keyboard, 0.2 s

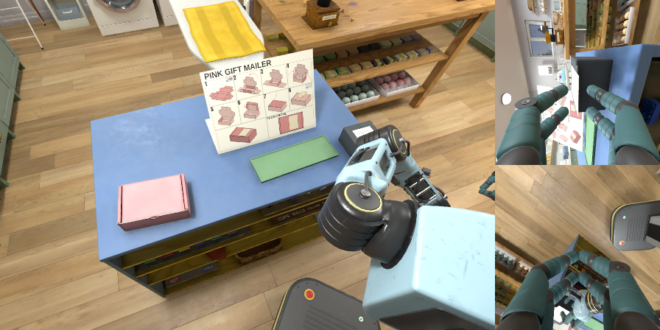R 704 659 360, -2 98 17, -52 14 -84, 0, tips 18 -4 130, 19 9 130, -19 8 131, -19 -5 131. L 489 747 550, -32 16 93, 5 99 -15, 25, tips 19 21 131, 19 -21 131, -19 -21 132, -19 22 131. Base. Camera 1627, 2 83 56, 100 -2 0

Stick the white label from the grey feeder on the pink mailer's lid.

L> a5 f1 w10 i1 x1
